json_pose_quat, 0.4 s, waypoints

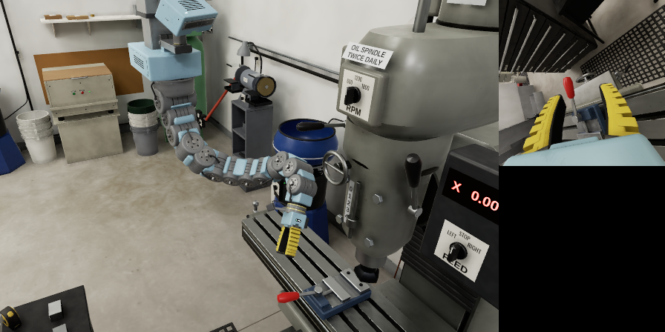R 728 120 1070, 38 -51 -77, -83 17 -53, 61. Base. Camera 1460 -429 1869, -77 44 -47, 49 87 1
{"arm": {"position": [0.728, 0.120, 1.070], "rotation": [0.007, -0.548, 0.763, -0.341], "gripper": 0.061}, "base": [0.000, 0.000, 0.000]}

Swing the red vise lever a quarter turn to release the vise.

{"arm": {"position": [0.808, 0.085, 1.018], "gripper": 0.060}}
